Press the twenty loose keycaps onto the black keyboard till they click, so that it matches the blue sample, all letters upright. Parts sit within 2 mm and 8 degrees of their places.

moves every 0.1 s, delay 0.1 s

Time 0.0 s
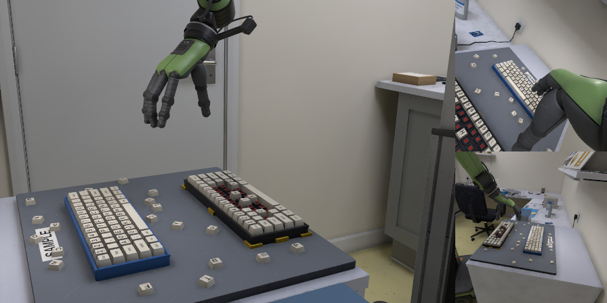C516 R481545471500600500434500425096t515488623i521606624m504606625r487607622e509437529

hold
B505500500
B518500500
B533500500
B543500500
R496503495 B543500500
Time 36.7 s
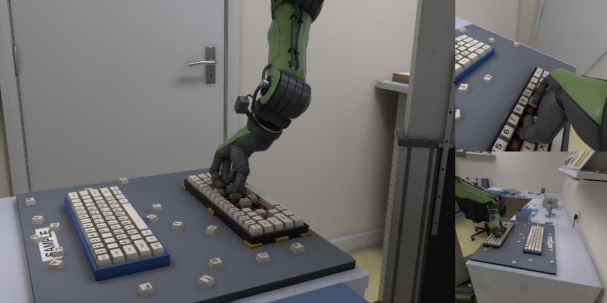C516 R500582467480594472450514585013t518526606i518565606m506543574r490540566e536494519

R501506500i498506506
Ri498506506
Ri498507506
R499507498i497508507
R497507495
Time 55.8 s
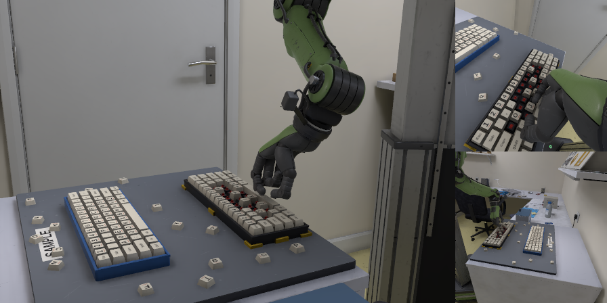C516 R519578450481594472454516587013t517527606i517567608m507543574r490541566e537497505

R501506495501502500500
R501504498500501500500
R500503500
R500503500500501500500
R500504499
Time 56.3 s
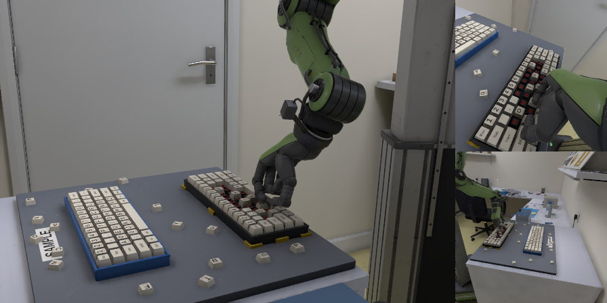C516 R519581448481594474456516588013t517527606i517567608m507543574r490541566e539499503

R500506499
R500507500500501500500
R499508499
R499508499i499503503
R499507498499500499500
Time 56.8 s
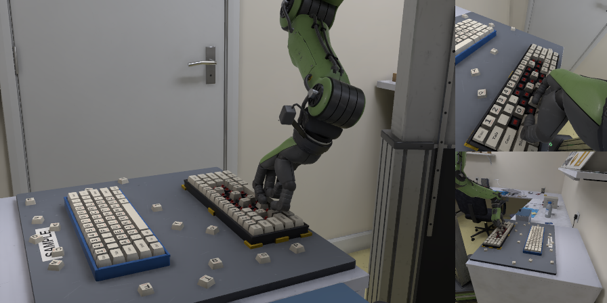C516 R519582449480595475457515589012t517527606i518564604m507543574r490541566e539500502

Ri498505505
Ri498506506
Ri498507507
R500506498
R500506500i498508508
R500507502i497509508
hold
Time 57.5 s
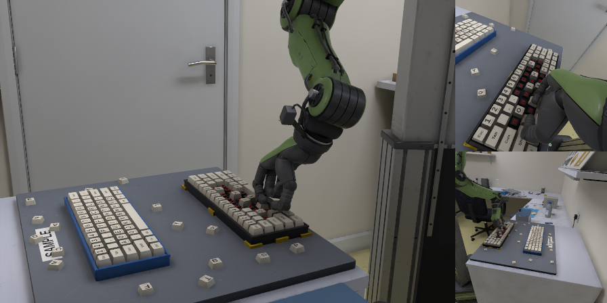C516 R519582449480595475457515589011t517527606i518564605m507543574r490541566e539500502

R499507499i496511508
R498507495i496512508
R497508494i496513508
R497508495498500499500i496513508
R497509498
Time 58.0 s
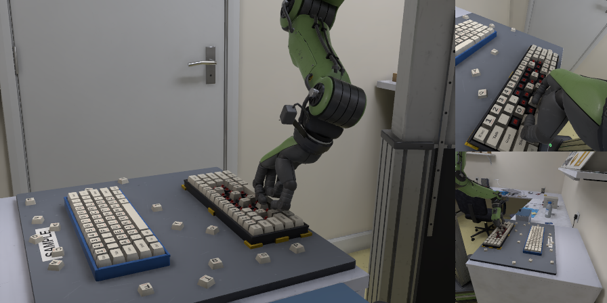C516 R519582448480595475457514589013t517527606i518566607m507543574r490541566e539501502

R495509500498499499500i497512507
R495509501
hold
R497509500498500499500
R500509499498501498500i496514507
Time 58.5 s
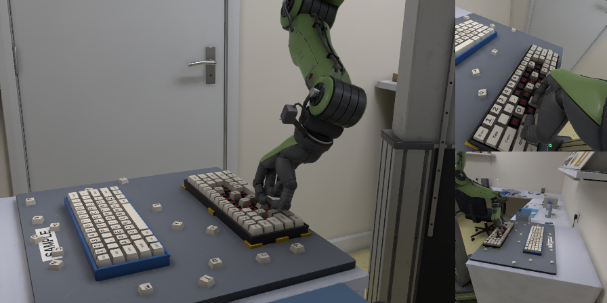C516 R519581449480595475457514589012t517527606i518565607m507543574r490541566e539500502

R502509498
hold
R501506500498500499500
R499499501498499500500
R498493505498497500500
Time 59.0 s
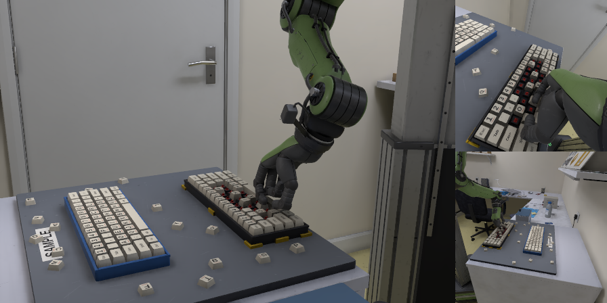C516 R520581448481595475457515589014t517527606i517569609m507543574r490541566e539500502

R497490511498495500500
R497491511499496500500i499503500
Ri501492495
Ri502489494
hold
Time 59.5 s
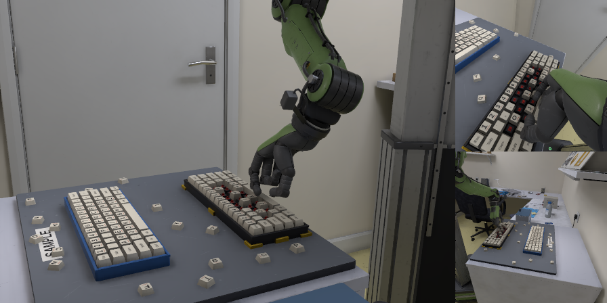C516 R519577451481594473452516586017t517527606i516573611m507543574r490541566e536495506

hold
R495499497501496500500
R489498494503493501500
R483498490506490501500
R479498487507488501500
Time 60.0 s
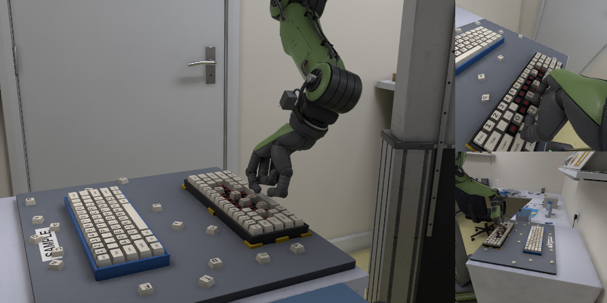C516 R516577449483595474446513583014t517527606i517568608m507543574r490541566e533495504

R477499486508487501500
R475500485509486501500
R475503486509486500500
R477505487508487500500
R481507489507490499500
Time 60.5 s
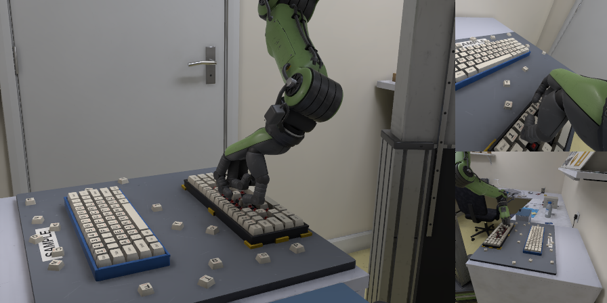C516 R503577442487598486426500568014t517527606i517568608m507543574r490541566e528496496

R485507491505493499500
R492504496503496499500
hold
hold
hold
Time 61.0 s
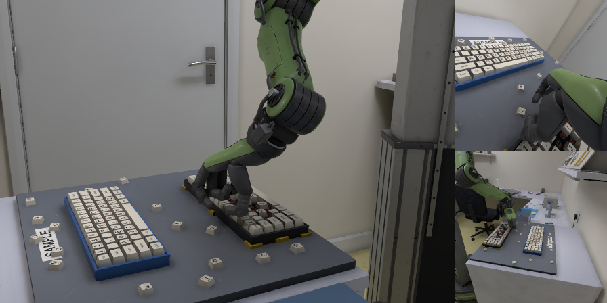C516 R498580439489599491420497560014t517527606i517568608m507543574r490541566e527497493

R500500500
hold
hold
R494509498499499499500
R489517497499498499500
R491518497500499498500
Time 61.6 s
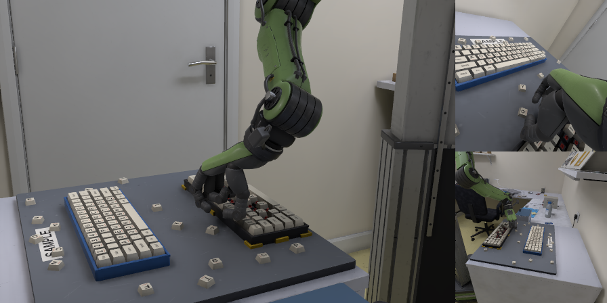C516 R496584439491599490420498559014t517527606i517568608m507543574r490541566e527499491

R496515498500500498500
R499508499
hold
R501500501
hold
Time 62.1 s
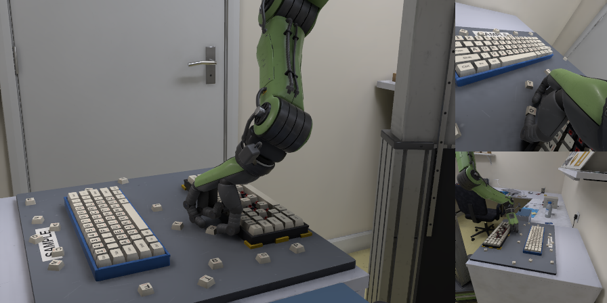C516 R495588438492599490419500559014t517527606i517568608m507543574r490541566e529500489

Ri501495500
Rt501501501
R501500501501500500500t501502501i501495500
Rt500503500i500495500
Rt500504500i500495500
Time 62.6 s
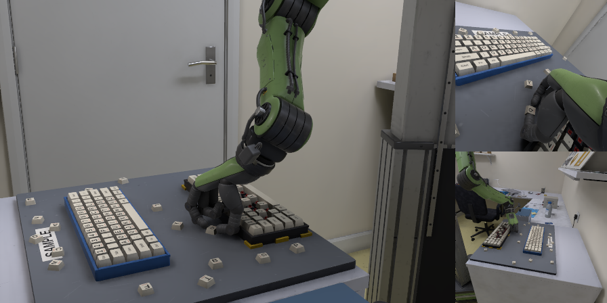C516 R495588439493599491420499559008t518529607i518561608m507543574r490541566e529500489

R500500500t500504500i501495500
Rt500504500i501495500
Rt500499499i500499499
Rt500500498i500498498m500500499r500500499
Rm500500498r500500498
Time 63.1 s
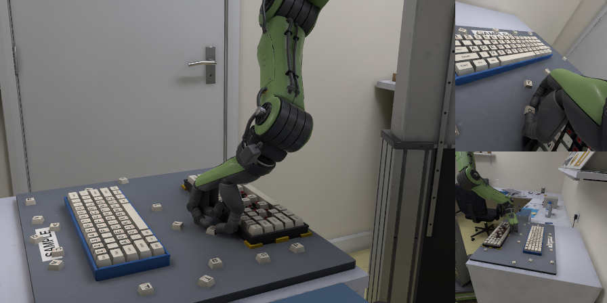C516 R495588439493599491420499559005t517530606i518558608m507543574r490541566e529500489

R500498500t500502499m500500497r500500497
R500497500500499500500i500497499m500500497r500500497
R500495500m500500497
R500494500501499501500r500500498
R500493500
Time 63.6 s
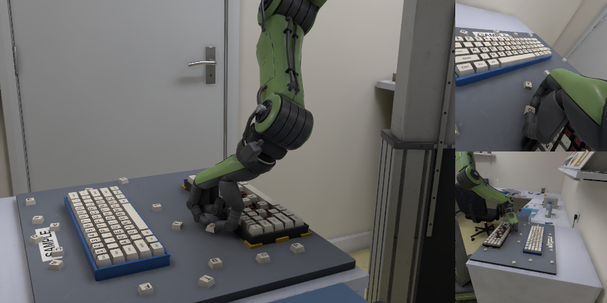C516 R495586439492599492419498558005t518531606i518558608m507543569r490541562e528500490

R500494500
R500496500500499500500
hold
hold
hold
R500496500500500500500
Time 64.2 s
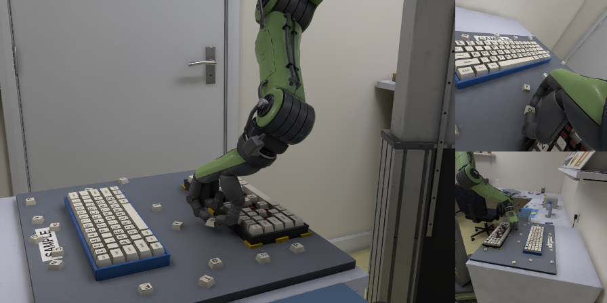C516 R495584439491599492418498557005t518531606i518558608m507543569r490541561e527499491

R501492500501499501500
R503489500501500501500
R507487500501502501500
R512489500500506501500
R517492499499509501500
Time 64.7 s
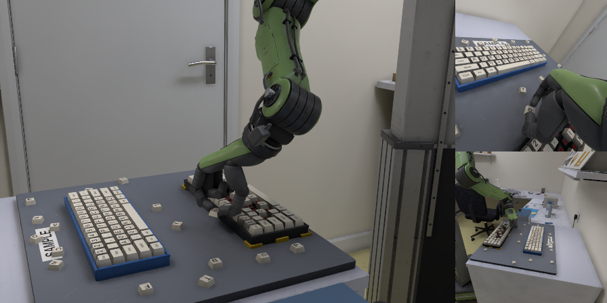C516 R499578439489599493421495561005t518531606i518558608m507543569r490541561e527498492

R521495499499512500500
R524497499499514500500
R527499500500515500500
R529501500500515499500
R530503501500515499500
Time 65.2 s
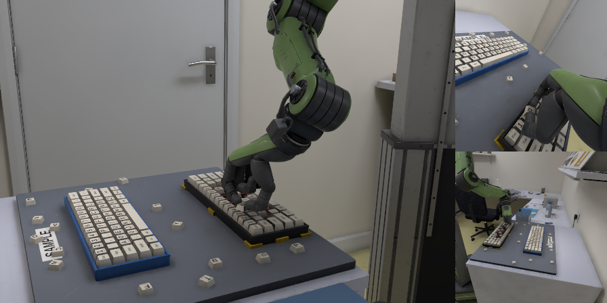C516 R511577439488599495438496578005t518531606i518558608m507543569r490541561e535504490

R529504501500515499500
R525504501500513499500
R520503501500510499500
R511502501
hold
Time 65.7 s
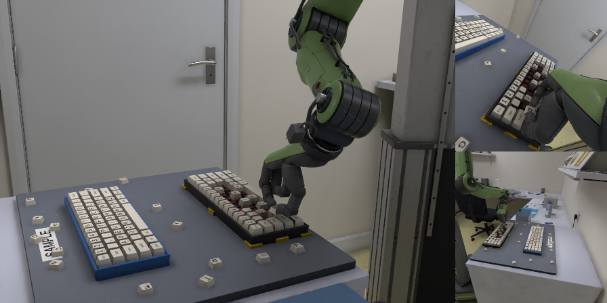C516 R523579440488599497455497589005t518531606i518558608m507543569r490541561e543509487

hold
hold
B500500499
B500500490
B500500474
R500500501500501500500 B500500462
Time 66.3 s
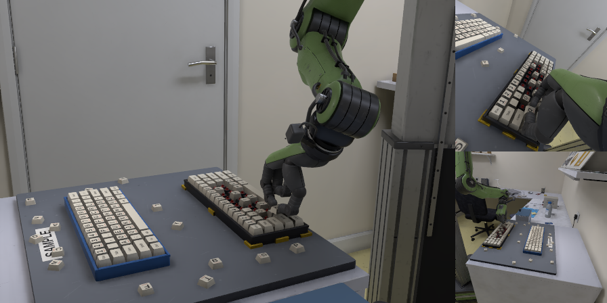C516 R521579443488599498458497590005t518531606i518558608m507543569r490541561e543509490

B500500463
B500500477
hold
R501500498
hold
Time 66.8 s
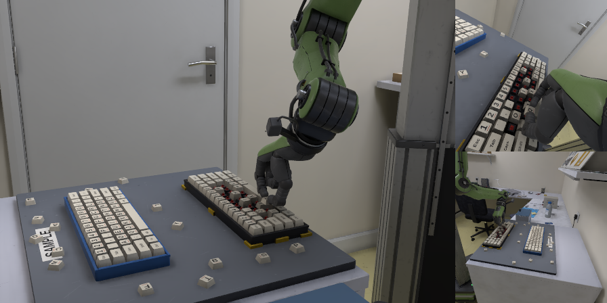C516 R519579450487599499465497594005t518531606i518558608m507543569r490541561e545509495

hold
hold
R500502501
R500505501
R500505500
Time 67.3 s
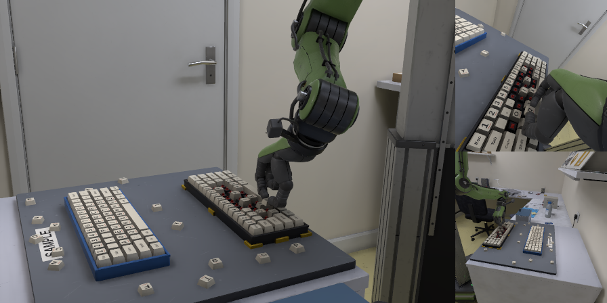C516 R519580450488599499465497594005t518531606i518558608m507543569r490541561e545510495

R500504500
R500503500500500500500
R500501500
hold
hold
hold
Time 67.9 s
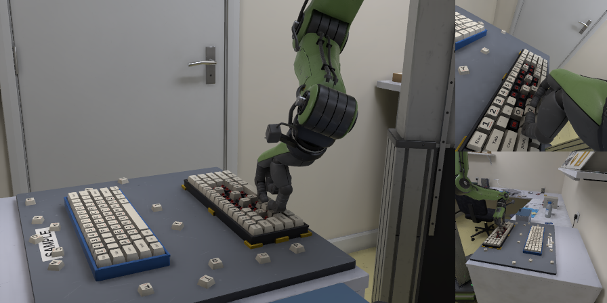C516 R519581450488599498465497594005t518531606i518558608m507543569r490541561e545510494

R500500501
hold
hold
R500499500
hold
hold
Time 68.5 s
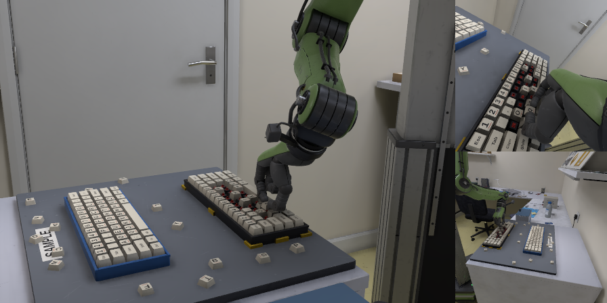C516 R519581450488599498465497594005t518531606i518558608m507543569r490541561e545510494

hold
hold
R500501500
R500502500
R500502499
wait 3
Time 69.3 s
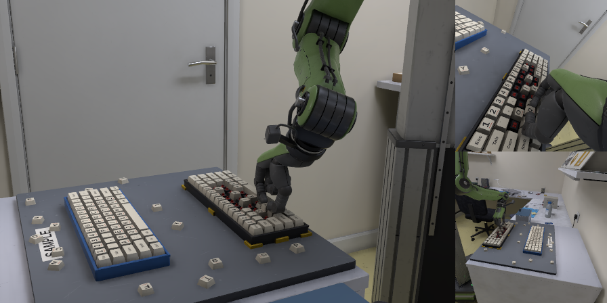C516 R519582450488599498465497594005t518531606i518558608m507543569r490541561e545510494

Rt500501500i500498499
Rt499500500i500499500
Rt500498500i500502500
Rt500496501i500503500
Rt500495500i499505500
Rt500494500i499508500m500500501r500500501
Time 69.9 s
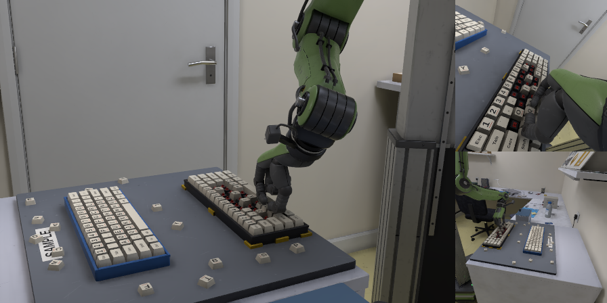C516 R519582450488599498465497594009t517529606i518562609m507543569r490541561e545510494

Rt499494500i499506499m500500503r500500503
Rt500495500m500500504r500500504
Rt500496501
Rm500500502r500500502
hold
Rt499499501
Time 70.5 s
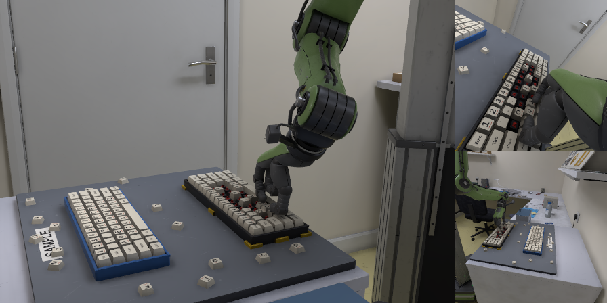C516 R519582450488599498465497594018t517523606i517567608m507543574r490541565e545510494

Rt499500501
R501498498497498500500
R503495495493496500500
R504494492489494500500t500502500
R506495489487493500500t501504499
R506498490489495499500
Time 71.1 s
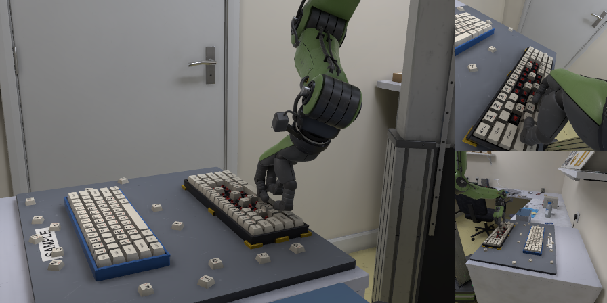C516 R521580445490598481457513589015t517525607i517568608m507543574r490541565e545507500

R503501494
R501503498
R500504499
R500505500
R500505500500501500500
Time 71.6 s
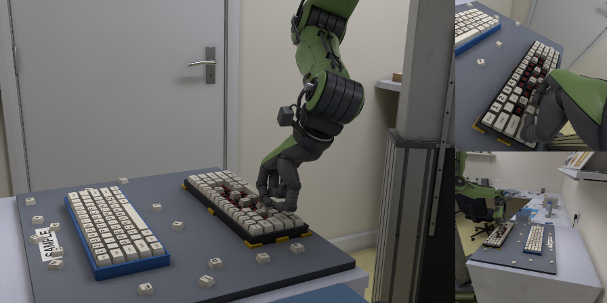C516 R522581444490597478456515589014t517526606i517567607m507543574r490541565e545507501

R501506500i500500501
R501508500500501499500
R500508499
Ri499503503
Ri499503504
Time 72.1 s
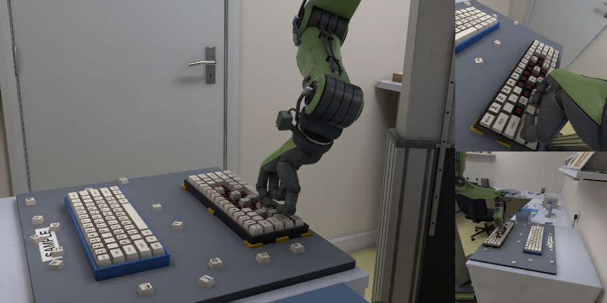C516 R522582445490597480457514589012t517527606i518565605m507543574r490541565e546508500

hold
Ri498504505
R501507499
R502507500i498505505
R503507501i498506505
Ri498506505
R501507499i498507506
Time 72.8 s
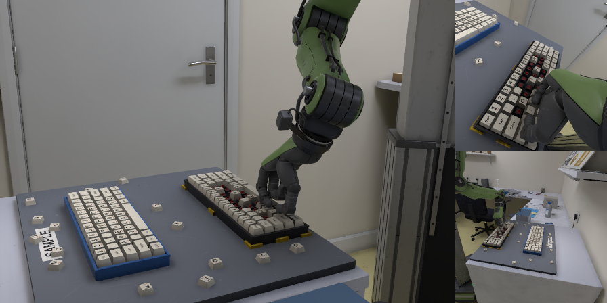C516 R521582445490597480457514589012t517527606i518565606m507543574r490541565e546507500

R500507497
R499508496i498508506
Ri498508506
R499504497498499499500
R500498499498499500500i498508506
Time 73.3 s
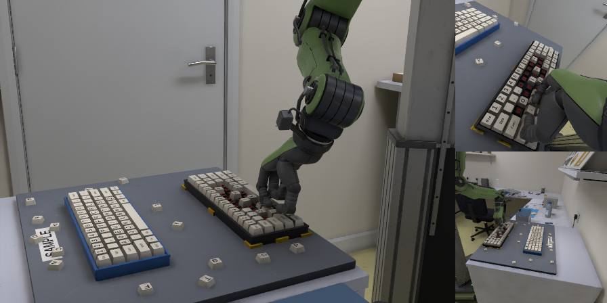C516 R522581444490597479457514589013t517527606i517567608m507543574r490541565e545508500

R500493503498498500500i498508505
R499489509498497501500
R499489510i500500499
R500494506499499501500i501494496
Ri502494495
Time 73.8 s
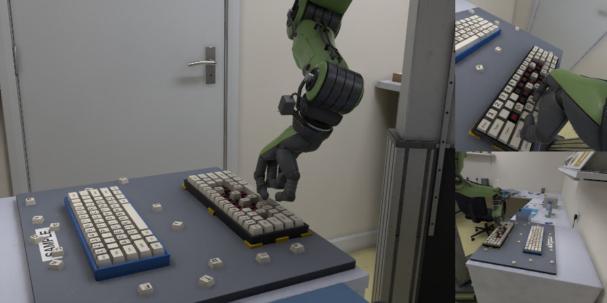C516 R521577447489597477454516587015t517526606i517570610m507543574r490541565e543504505

Ri501496497
hold
hold
hold
R500500501
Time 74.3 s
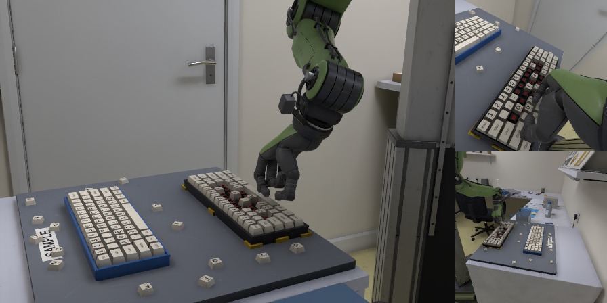C516 R521577447489597477454516587014t517527606i517567608m507543574r490541565e543504505

hold
hold
hold
R492499493502501501500
R484497485504502503500
R476496475506503504500
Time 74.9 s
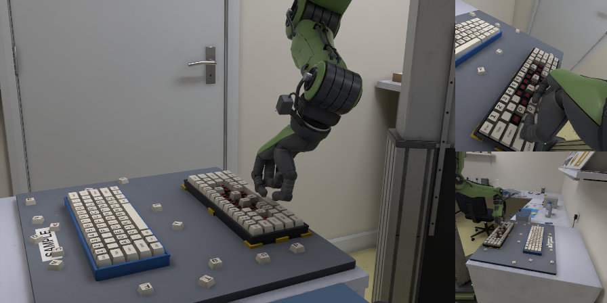C516 R518576445487597479454512588014t517527606i517567608m507543574r490541565e542506501

R469496470507505504500
R465498467508505503500
R465501467508506501500
R469504471507506500500
R474506477506505498500
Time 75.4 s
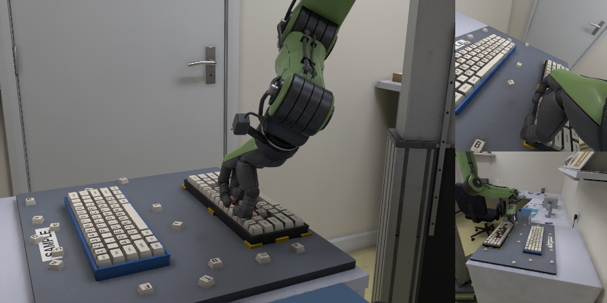C516 R500577428482598495463498593014t517527606i517567608m507543574r490541565e536511475

R480506483504504498500
R487505489502503499500
R493503495501501499500
hold
hold
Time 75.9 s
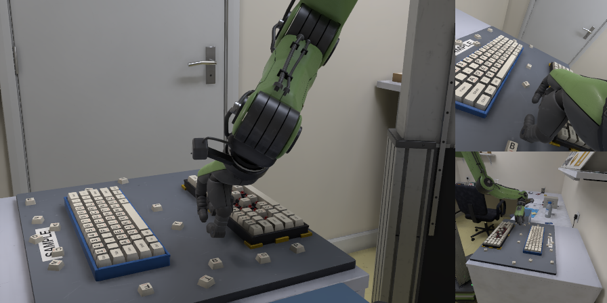C516 R494579423485599500467495594014t517527606i517567608m507543574r490541565e534510464

hold
B500500501
B500500511
B500500526
B500500538
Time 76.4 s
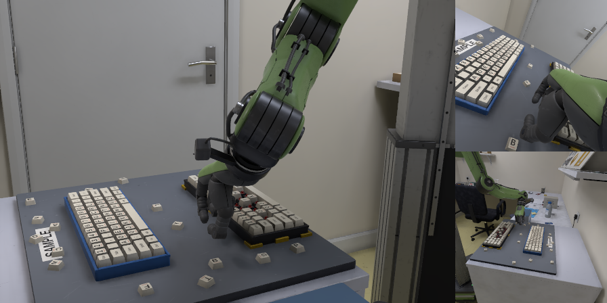C516 R496579419485599499464495593014t517527606i517567608m507543574r490541565e535510461

R501499499 B500500536
B500500522
hold
hold
hold
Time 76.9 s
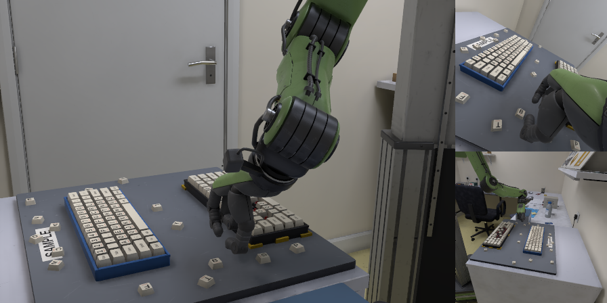C516 R500579410485599498457495590014t517527606i517567608m507543574r490541565e536510455

hold
hold
R496510500499500500500
R491520501498501500500
R493521501498501499500
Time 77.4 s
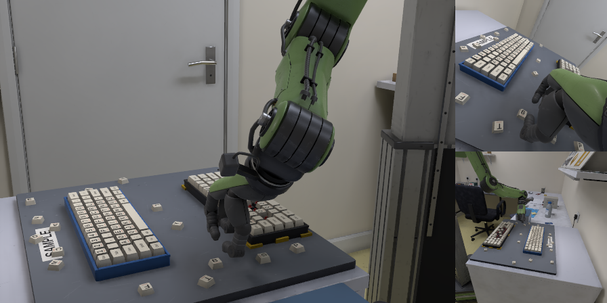C516 R498584411485599497458496591014t517527606i517567608m507543574r490541565e536510454

R497516500
R500509499
R501503500500500500500
hold
hold
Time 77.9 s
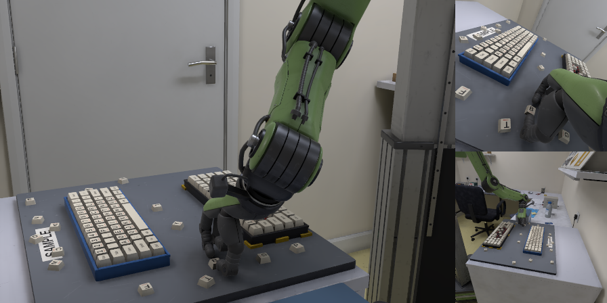C516 R498588411486599496458498591014t517527606i517567608m507543574r490541565e537510452

hold
hold
R500499499500500500500
hold
R500500499
hold
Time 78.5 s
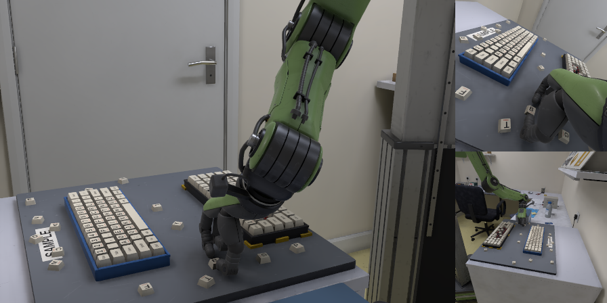C516 R498588410486599496458498591014t517527606i517567608m507543574r490541565e537510452

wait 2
Rt500503500i501495500
hold
Rt500503500i500495500
Rt500503500i500495500
Ri500495500
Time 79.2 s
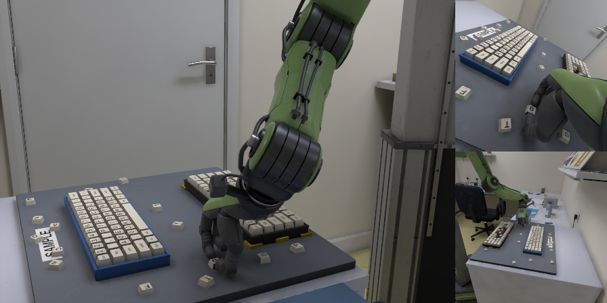C516 R498588410486599496458498591008t517530606i518562608m507543574r490541565e537510452

Rt500503500i501495500
Rt500503500i501495500
Rt500500499i500498499
Rm500500498r500500499
Rr500500498
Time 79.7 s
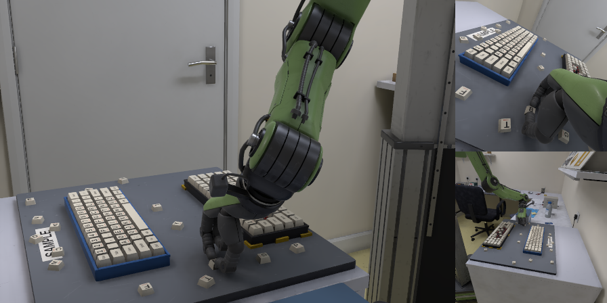C516 R498588410486599496458498591004t517531607i518558609m507543574r490541565e537510452

Rm500500498
hold
hold
R500498500t500501500m500500498r500500498
R500496500501501500500t500502500i500497499
